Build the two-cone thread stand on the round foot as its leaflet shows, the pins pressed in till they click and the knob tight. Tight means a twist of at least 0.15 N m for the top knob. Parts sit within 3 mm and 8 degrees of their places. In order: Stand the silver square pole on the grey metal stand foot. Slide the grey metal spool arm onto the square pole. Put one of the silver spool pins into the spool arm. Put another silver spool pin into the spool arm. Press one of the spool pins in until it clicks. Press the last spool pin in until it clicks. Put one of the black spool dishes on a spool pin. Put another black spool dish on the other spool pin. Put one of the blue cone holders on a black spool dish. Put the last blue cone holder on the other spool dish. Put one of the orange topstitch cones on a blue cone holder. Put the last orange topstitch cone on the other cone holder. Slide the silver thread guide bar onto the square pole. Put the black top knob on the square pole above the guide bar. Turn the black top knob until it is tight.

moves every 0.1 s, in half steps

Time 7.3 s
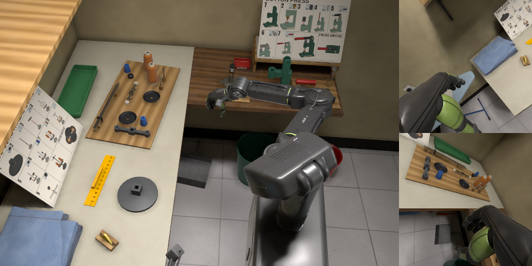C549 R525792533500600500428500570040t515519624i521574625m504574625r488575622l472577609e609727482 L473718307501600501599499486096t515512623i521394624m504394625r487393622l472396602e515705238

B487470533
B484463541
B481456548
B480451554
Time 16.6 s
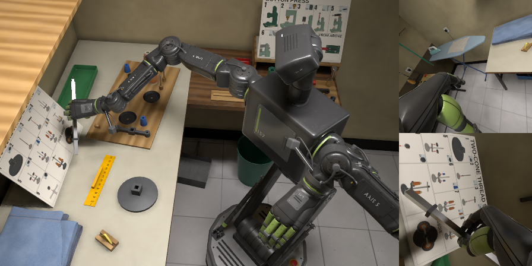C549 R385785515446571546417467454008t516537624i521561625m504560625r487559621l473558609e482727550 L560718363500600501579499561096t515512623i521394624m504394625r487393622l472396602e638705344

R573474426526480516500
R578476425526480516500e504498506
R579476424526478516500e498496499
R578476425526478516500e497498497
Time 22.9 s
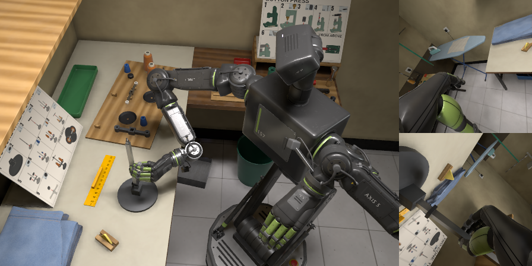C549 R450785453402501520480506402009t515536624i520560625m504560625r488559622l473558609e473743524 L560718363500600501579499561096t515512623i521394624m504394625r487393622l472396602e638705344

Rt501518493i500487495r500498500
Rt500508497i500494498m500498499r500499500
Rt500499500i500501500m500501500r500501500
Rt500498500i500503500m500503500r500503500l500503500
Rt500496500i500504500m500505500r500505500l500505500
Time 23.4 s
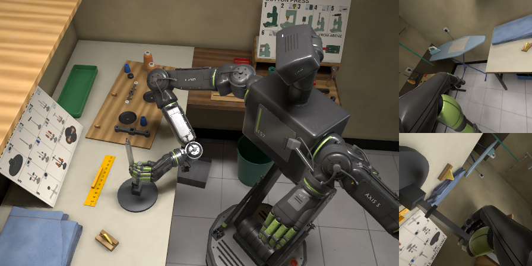C549 R450785453402501520480506402013t515534625i520562625m504562625r487561622l473559609e473743524 L560718363500600501579499561096t515512623i521394624m504394625r487393622l472396602e638705344

Rt500489500i500510500m500509500r500509499l500508500
Ri500507500m500506500l500509500
Rt500494500i501503500l500508500
Rl500505500
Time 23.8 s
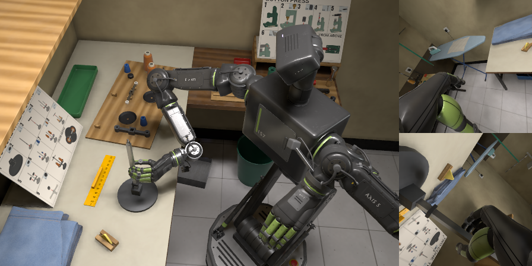C549 R450785453402501520480506402030t515524624i521570625m504569625r487569621l473570609e473743524 L560718363500600501579499561096t515512623i521394624m504394625r487393622l472396602e638705344

hold
hold
R515498500
R533498495
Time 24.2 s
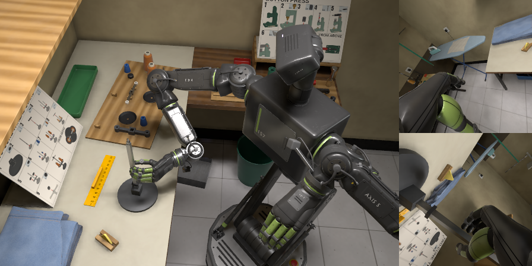C549 R452785453402501520480506402030t515524624i521569625m504569625r487570621l473571609e473744524 L560718363500600501579499561096t515512623i521394624m504394625r487393622l472396602e638705344

R548498491e503528479
R555498490e507538479
R552498491e510540483
R541498492e511538490
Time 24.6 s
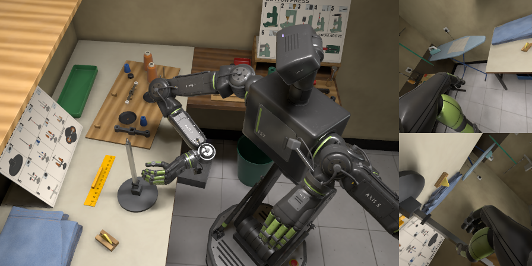C549 R463785450402501520480506402030t515524624i521569625m504569625r487570621l473571609e474751520 L560718363500600501579499561096t515512623i521394624m504394625r487393622l472396602e638705344

R523498497e508524497
hold
R502498501500500500500
hold
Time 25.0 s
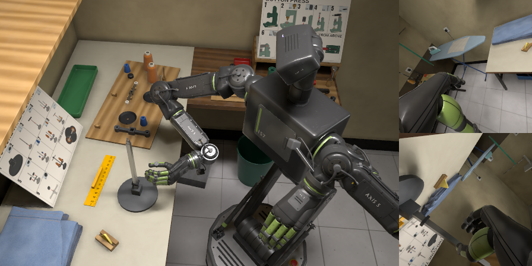C549 R465785450402501520480506402030t515524624i521569625m504569625r487570621l473572609e475754519 L560718363500600501579499561096t515512623i521394624m504394625r487393622l472396602e638705344

hold
R501498503
hold
hold
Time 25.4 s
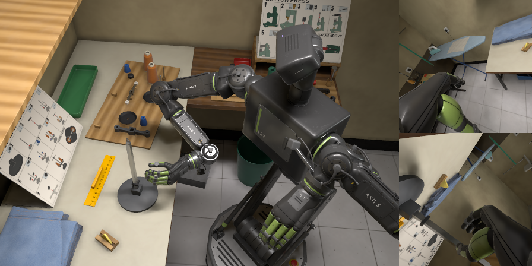C549 R465785450402501520480506402030t515524624i521569625m504569625r487570621l473571609e475754519 L560718363500600501579499561096t515512623i521394624m504394625r487393622l472396602e638705344

hold
Rt500499500i500501501
Rt500493501i499510502m500492495r500496499
Rt500480502i497522502m501481480r501481487l502488496
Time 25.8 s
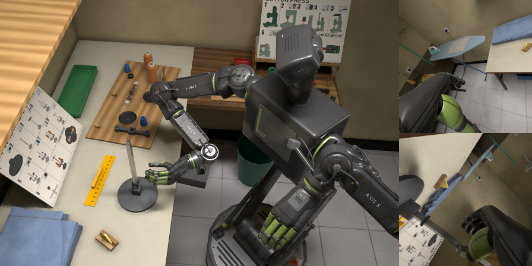C549 R465785450402501520480506402035t515520625i520576627m504563621r487566620l473571609e475754519 L560718363500600501579499561096t515512623i521394624m504394625r487393622l472396602e638705344

Rt500472500i495530499m502476462r502473469l505474483
Rt500472497i495525496m501484463r502477455l507469462
Rm501495473r501492465l504483461
Rr501498482l501496472
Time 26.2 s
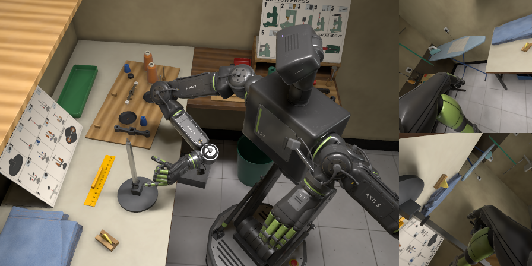C549 R465785450402501520480506402070t515489623i515605624m506543578r490540572l479539568e475754519 L560718363500600501579499561096t515512623i521394624m504394625r487393622l472396602e638705344

hold
Rm500500498r500500498
R500498504503498499500t500510502i500490502r500501496l500500498
R499500508510494498500t500511502i500488502
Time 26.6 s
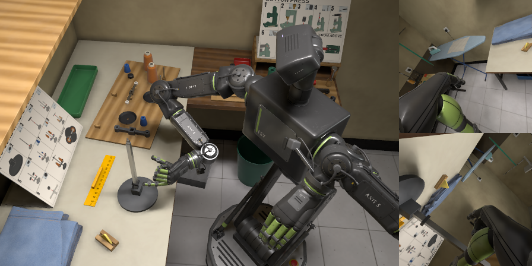C549 R465785450402501518482508402063t515494624i515599625m506544574r490540568l479539560e475754520 L560718362500600501579499561096t515512623i521394624m504394625r487393622l472396602e638705344

R497500512517490497500t500514501i500486501
R494502517524486496500t500510500i500489500
R493502521527482493500t500508499i500490499
R492502523530482492500t500509500i500489500
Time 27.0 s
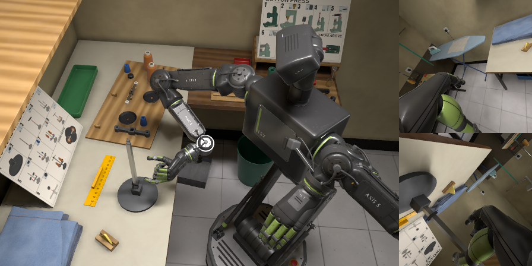C549 R463786453400503508493527404042t515507625i515584625m506544574r490540567l479539560e475747528 L560718363500600501579499561096t515512623i521394624m504394625r487393622l472396602e638705344

R492502523532482493500t500510500i500495500
R492502523532482493500t500509500i500495500
R492502523532482493500t501500500i500496500r500500499
R493500521530482492500t501506499i501488499m500500498r500500498l500500498
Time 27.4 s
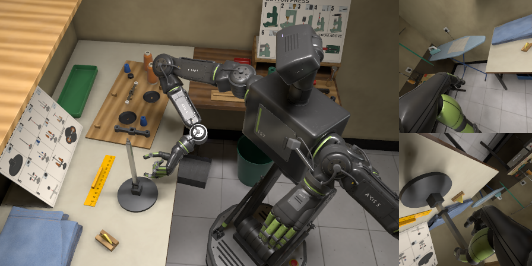C549 R461787457400508495508549413031t515514625i515577625m506543574r490540566l479539560e477738539 L560718363500600501579499561096t515512623i521394624m504394625r487393622l472396602e638705344

R491500520530482492500t500501500i500498500m501500500r500500499l500500499
R490502522532482493500t500511498i501491498m500500499r500500499l500500499
R490502522532480493500t499500500i499504500m500500501r500500501l500500501
R490500522530480492500t500498500
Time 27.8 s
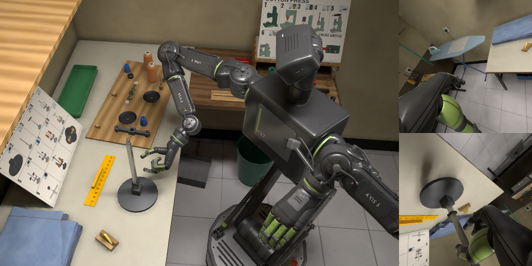C549 R459788461403516483523567429022t515520624i515572625m506543574r490540566l479539559e482731548 L560718363500600501579499561096t515512623i521394624m504394625r487393622l472396602e638705344

R490500522529482494500
R490500522531482494500
R491500520532482493500
R491500520532482493500
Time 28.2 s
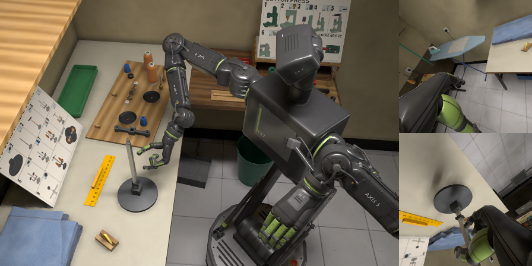C549 R458789465406525476534578448027t515517624i515576625m506543574r490540566l478539560e486727555 L560718363500600501579499561096t515512623i521394624m504394625r487393622l472396602e638705344

R491500520532482493500
R491500520532482493500
R488500521532482493500
R491502520532482493500
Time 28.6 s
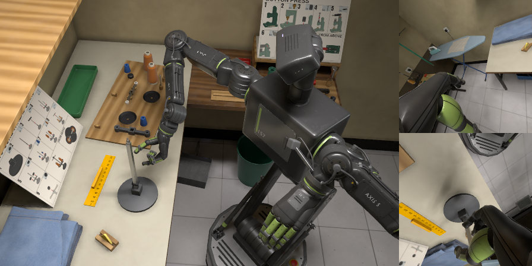C549 R455790469413538469545586476027t515517624i515576625m506543574r490540566l478539560e487725556 L560718363500600501579499561096t515512623i521394624m504394625r487393622l472396602e638705344

R490502522534482493500
R490502522534482493500
R488502526532482493500
R489504528532482493500
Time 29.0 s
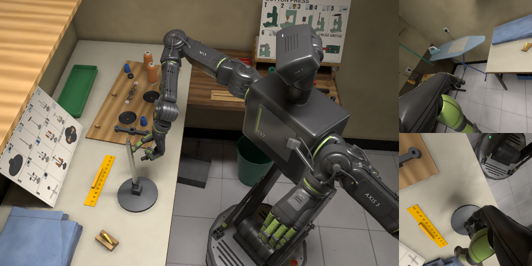C549 R453791474419550468551586504027t515517624i515576625m506543574r490540566l478539560e486723555 L560718363500600501579499561096t515512623i521394624m504394625r487393622l472396602e638705344

R489504530532482493500
R487506534532482493500
R488506536532482493500
R489508539532482493500
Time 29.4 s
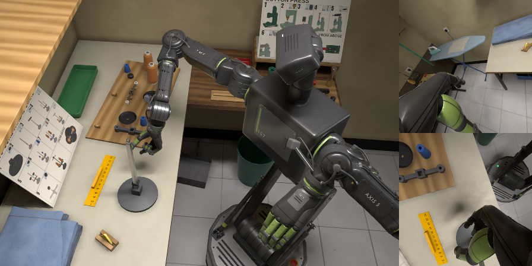C549 R450793482427562470553578532027t515517624i515576625m506543574r490540566l478539560e485722554 L560718363500600501579499561096t515512623i521394624m504394625r487393622l472396602e638705344

R485508542531482494500
R485510544531482494500
R486510546532482493500
R487512549532482493500
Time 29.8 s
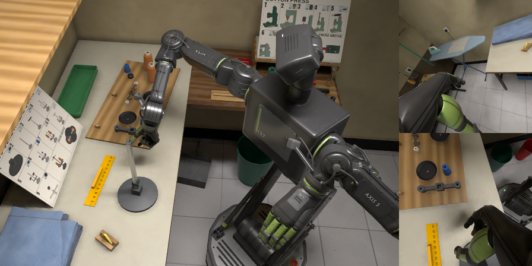C549 R447796492435572476551565557027t515517624i515576625m506543574r490540566l478539560e484722553 L560718363500600501579499561096t515512623i521394624m504394625r487393622l472396602e638705344

R486514551532482493500
R484516554532482493500
R485516557532482493500
R484514559531484494500
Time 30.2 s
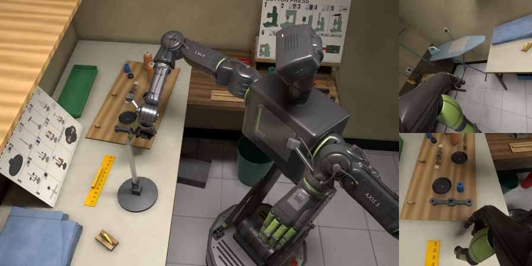C549 R443800504442580485544546577027t515517624i515576625m506543574r490540566l478539560e484722552 L560718363500600501579499561096t515512623i521394624m504394625r487393622l472396602e638705344

R484516561531484494500
R484518561532482493500
R484516561532482493500
R484516559531482494500e501510498
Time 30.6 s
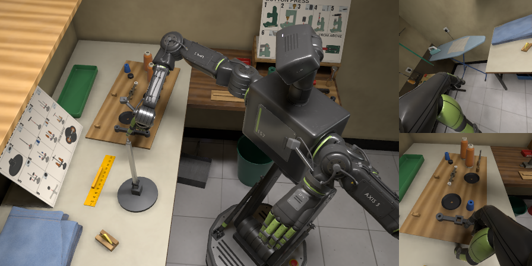C549 R439804516447584496536527589027t515517624i515576625m506543574r490540566l478539560e484724552 L560718363500600501579499561096t515512623i521394624m504394625r487393622l472396602e638705344

R485516557531482494500e502516501 Le498502499
R486516555529484494500
R487514547525486494500
R491510533520488496500
